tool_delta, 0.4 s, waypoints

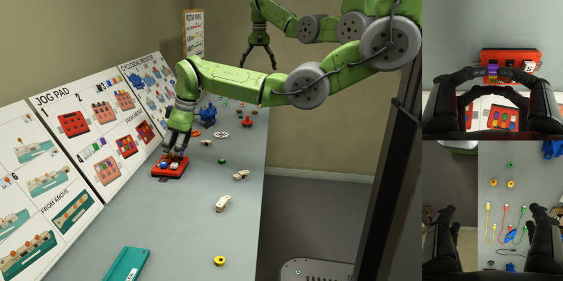R 203 240 1386, 0 100 0, -100 0 8, 126, tips 18 -74 147, 18 74 147, -18 74 147, -18 -74 147. L -115 403 847, -25 97 5, -22 0 -98, 12, tips 19 13 131, 18 -15 131, -18 -6 130, -18 6 130. Base. Camera 445, 0 40 92, 100 1 0

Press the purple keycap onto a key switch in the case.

R500500500499500499500i500500500m500500500 L501500502500500500488t500491495i500514492m500513492r500487492 B500500500
